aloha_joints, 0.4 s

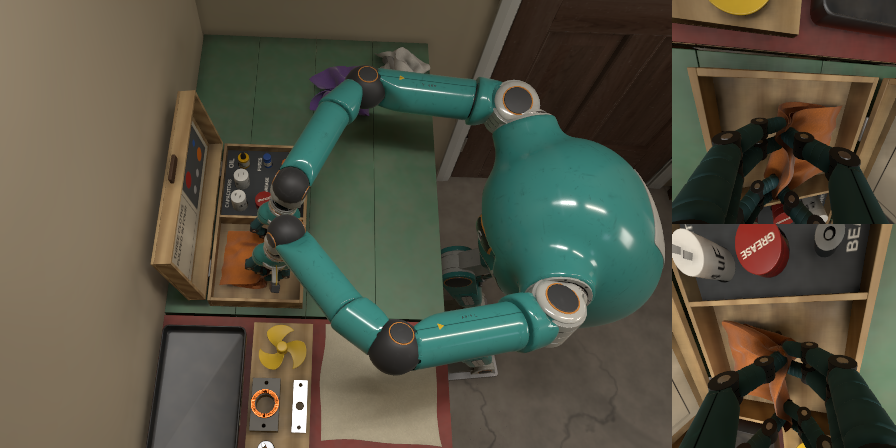R joints 121 40 -74 76 82 -85 -114, 636 -22 820, 23 3 -97, -97 6 -22, 0, tips 0 -5 142, 12 6 144, -12 6 144. L joints 131 48 -93 79 -83 72 56, 644 64 823, 22 -5 -97, 97 -5 22, 0, tips 0 5 142, 12 -6 145, -12 -6 145. Torso joints 311. Base. Camera 559 579 2126, -5 -43 -90, -100 4 4
[2.288, 0.834, -1.625, 1.377, -1.457, 1.256, 0.982, 0.00, 0.000, 0.005, 0.142, 0.012, -0.006, 0.145, -0.012, -0.006, 0.145, 2.113, 0.698, -1.291, 1.327, 1.432, -1.488, -1.988, 0.00, 0.000, -0.005, 0.142, 0.012, 0.006, 0.144, -0.012, 0.006, 0.144, 0.311, 0.000, 0.000, 0.000]

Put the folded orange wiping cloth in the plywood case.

[2.243, 0.802, -1.619, 1.322, -1.392, 1.301, 0.934, 0.00, 0.000, -0.018, 0.126, 0.012, 0.015, 0.133, -0.012, 0.015, 0.133, 2.070, 0.672, -1.279, 1.278, 1.492, -1.511, -2.027, 0.00, 0.000, 0.018, 0.127, 0.012, -0.014, 0.133, -0.012, -0.013, 0.134, 0.311, 0.000, 0.000, 0.000]
